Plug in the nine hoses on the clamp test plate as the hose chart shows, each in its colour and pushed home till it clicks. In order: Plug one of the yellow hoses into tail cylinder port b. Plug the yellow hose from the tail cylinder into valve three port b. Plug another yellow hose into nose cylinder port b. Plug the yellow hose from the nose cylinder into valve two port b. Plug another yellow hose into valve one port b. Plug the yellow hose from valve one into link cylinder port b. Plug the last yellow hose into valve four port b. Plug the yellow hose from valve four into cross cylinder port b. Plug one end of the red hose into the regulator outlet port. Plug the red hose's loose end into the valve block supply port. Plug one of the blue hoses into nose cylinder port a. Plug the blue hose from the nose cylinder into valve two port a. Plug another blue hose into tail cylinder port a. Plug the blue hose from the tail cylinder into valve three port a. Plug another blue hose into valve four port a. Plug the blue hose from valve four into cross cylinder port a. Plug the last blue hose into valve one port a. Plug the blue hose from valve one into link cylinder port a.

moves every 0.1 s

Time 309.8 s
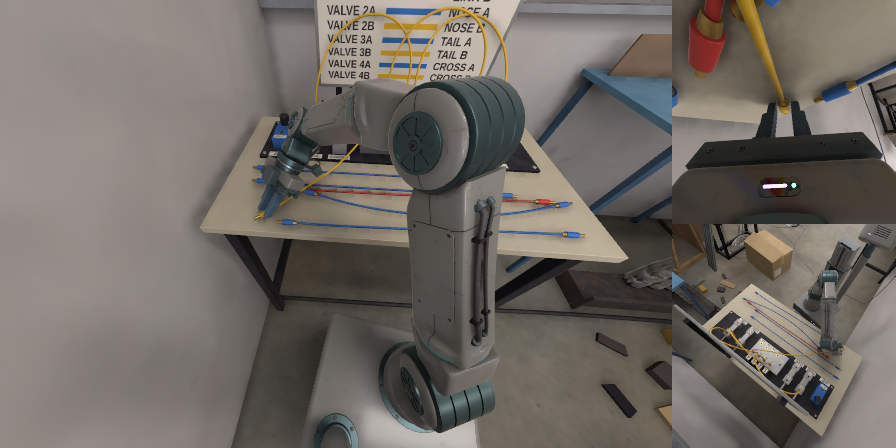C553 R456611344448574458562500422020e531530302

hold
hold
R500504500500500500497
hold
R500504500500500499481
hold
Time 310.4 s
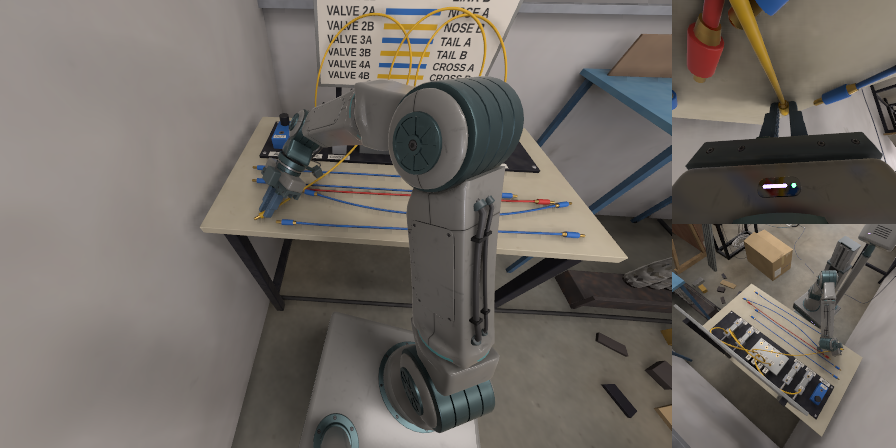C553 R456611344447574458562500422013e531530302

hold
hold
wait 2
R501492500501500499500
R502478500503499498500
R506462499506497497500
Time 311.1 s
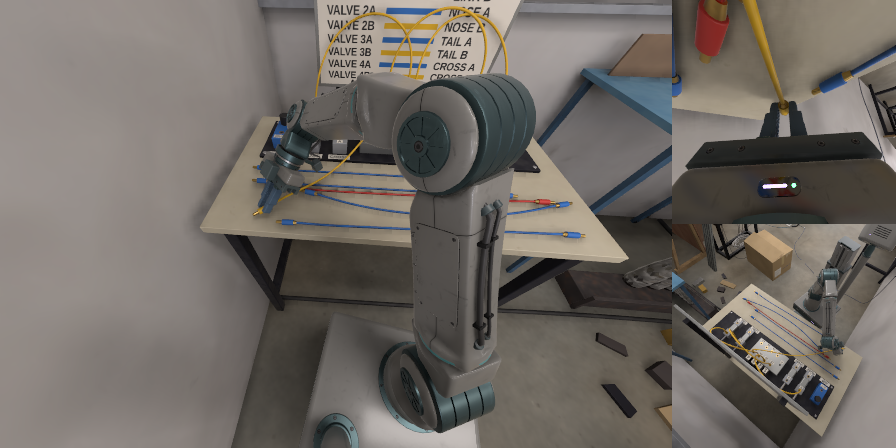C553 R457604344449576460563501422013e531529300

R510454499508496496500
R512450499509496496500
R512449499510496495500
R512449500511496495500
R512449500511496496500
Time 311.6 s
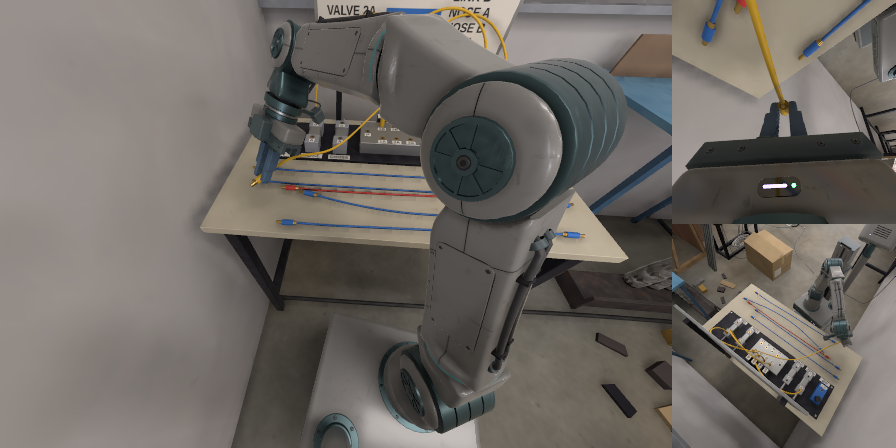C553 R463577344459587472569510428013e534523287

R512449500511496496500
R512449500511496495500
R512449500511496495500
R512449502512496496500
R514451507514496496500
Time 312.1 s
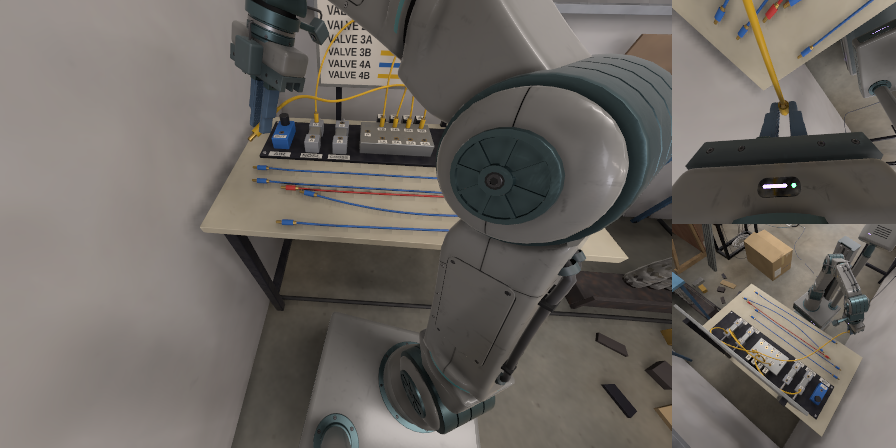C553 R469552344467593487575518436013e535521281

R518454514515496495500
R523461523515496494500
R526469531515496493500
R529480538515495493500
R531491542514495493500
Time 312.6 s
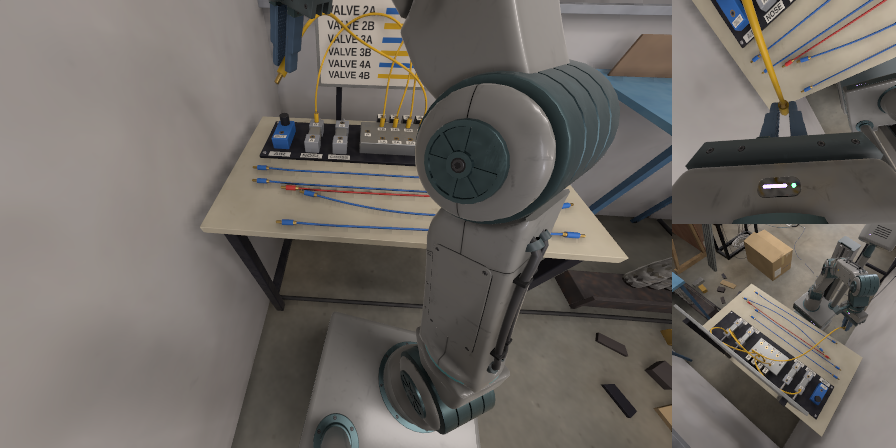C553 R484532360479597514583525450013e533523287

R533500545512496492500
R533505545511496492500
R533507544510495491500
R533506543510495491500
R530507544511495491500
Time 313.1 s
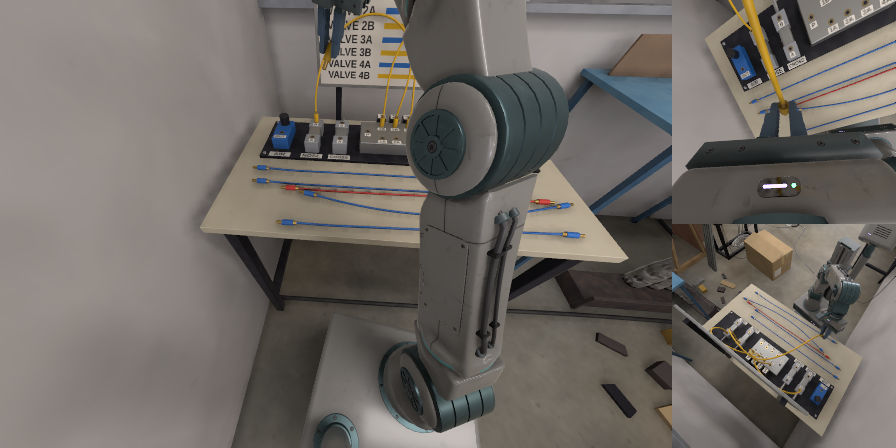C553 R501535383492595531590520462013e534527296

R528508546511495492500
R522512547511495492500
R516518549510495492500
R509524546510495493500
R504529545510495494500
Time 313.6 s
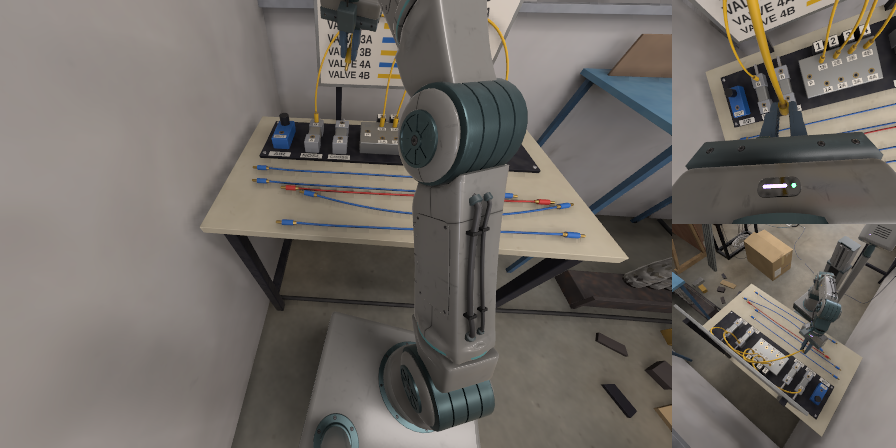C553 R511544408501588548596512474013e534532305

R500534541510496494500
R497538538510496495500
R496540534510496495500
R496542532510496496500
R495545530509496496500
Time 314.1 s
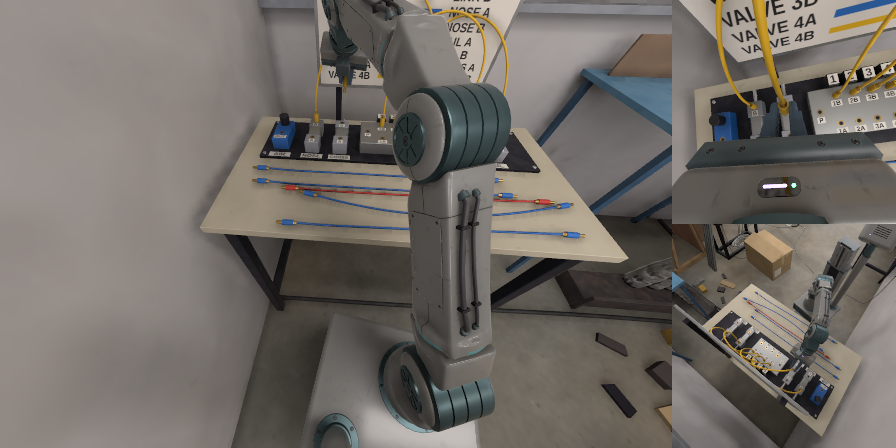C553 R510565428506578562598506483013e533534309

R496546527509496495500
R496545521509496495500
R498543515509496496500
R499532508507497498500e499501500
R499520503504499499500e499500500
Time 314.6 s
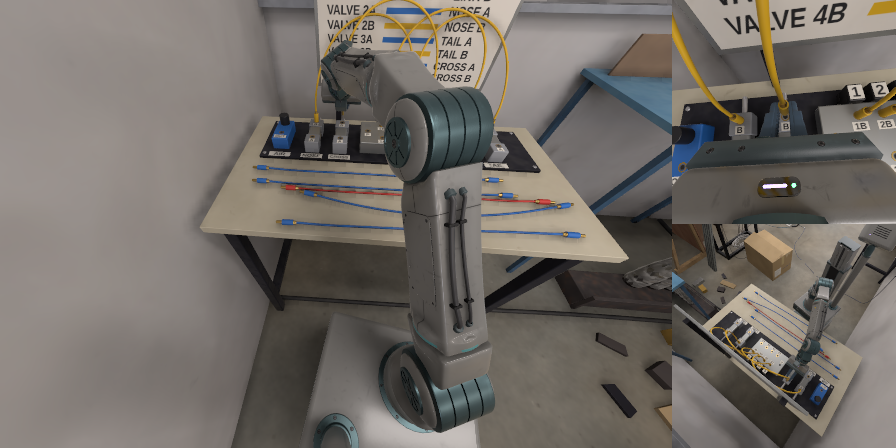C553 R509586437507568573600500490013e531536311

R499510500502500499500e498500500
R498506500
hold
hold
R500500500
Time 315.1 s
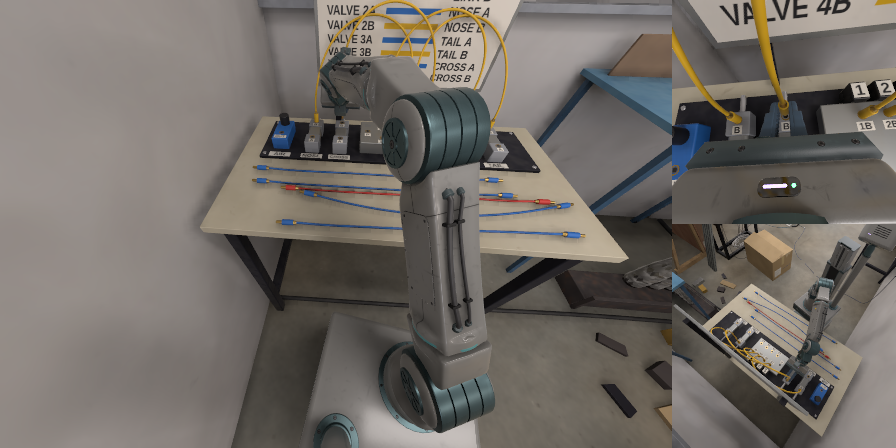C553 R509588437507567574600500490013e531536311

hold
hold
hold
hold
R501504500
R501508501
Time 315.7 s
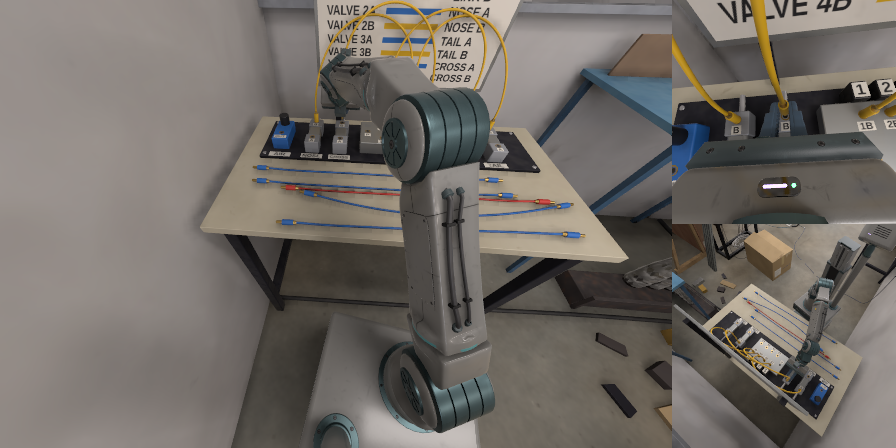C553 R509589437507567574600500490013e531536311

R500510501
R500508500
R500507500
R500507500
hold
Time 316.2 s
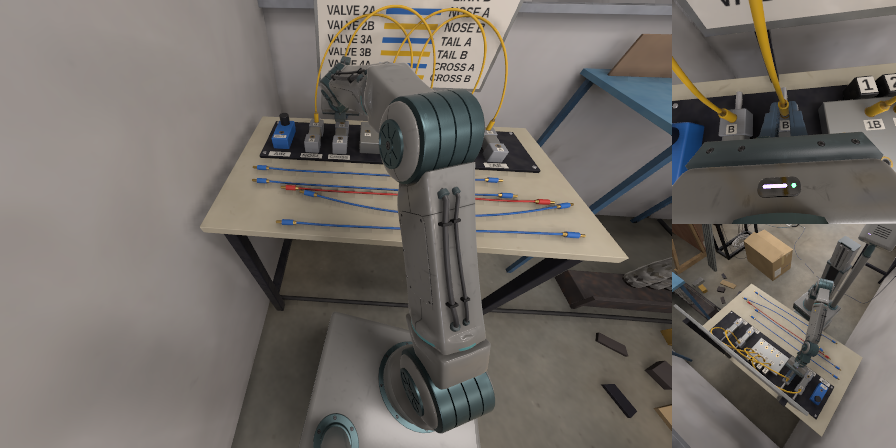C553 R509593438507567574600500490013e530537312

hold
hold
R500507500
R500513500
R500517501
R500517501499500500500
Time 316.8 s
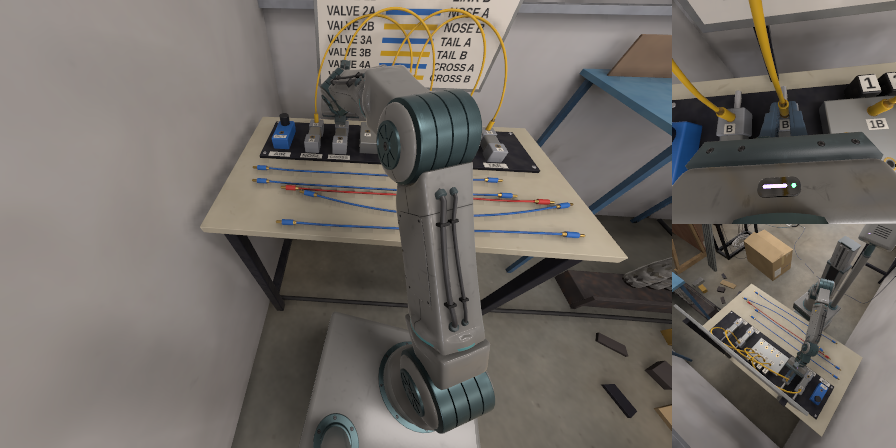C553 R509594438507566575600500491013e529537312

R500520501
R500521501
R500517502
hold
hold
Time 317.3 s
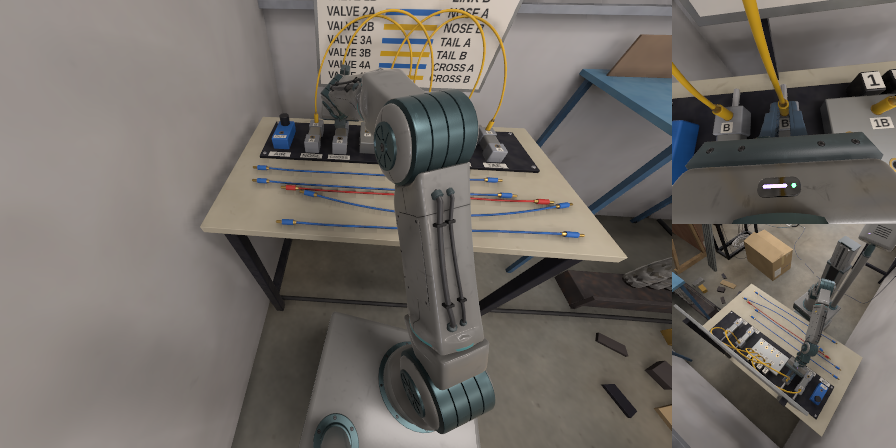C553 R509597438507564576600500491013e528537312

hold
R500510501
R500505501
R500501501
R500497500
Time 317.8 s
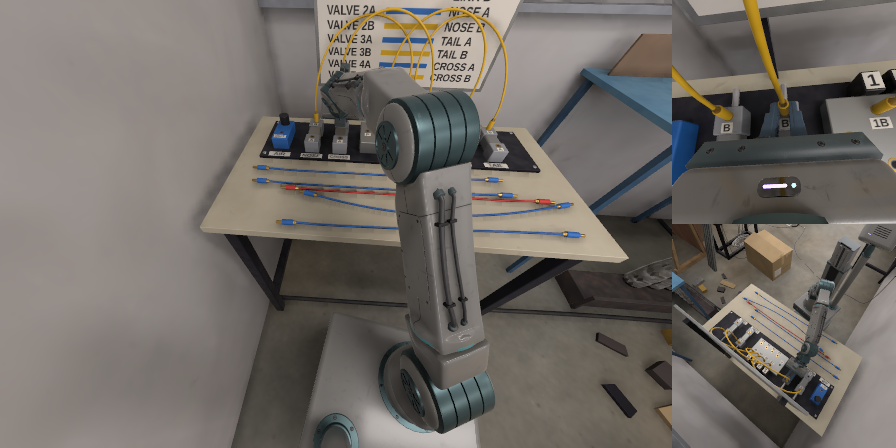C553 R509596438507566575600500491013e529537312

hold
hold
hold
R500497500500500500515
hold
hold
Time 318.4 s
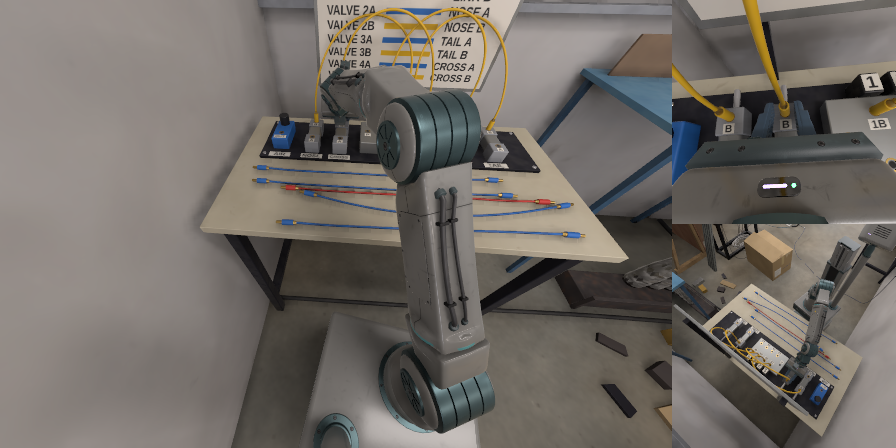C553 R509595438507567574600500491028e529537312

R500502500
R500500498
R499493492
R499486484
R499481480498502502500
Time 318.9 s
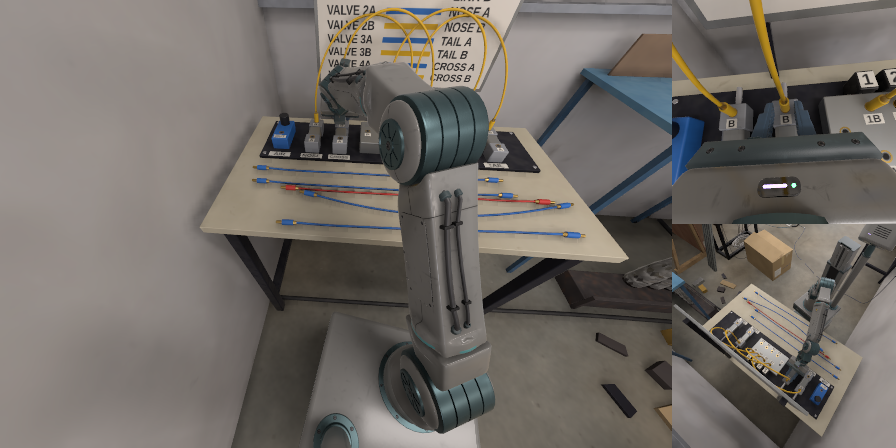C553 R508593434507567574600500491028e530535309

R498480479496504505500
R498479479493507508500
R499479479491510511500
R498482480490510512500
R496485481489510512500
